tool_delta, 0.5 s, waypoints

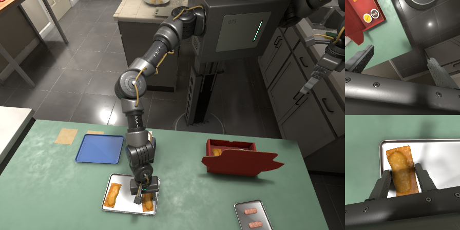R -98 847 151, 4 94 -34, -99 0 -13, 50. L 512 442 473, 0 100 0, 68 0 73, 110. Base. Camera 866, 1 81 58, 100 -2 0

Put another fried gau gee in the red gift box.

R506498478500500500497 L500499500 B500500500
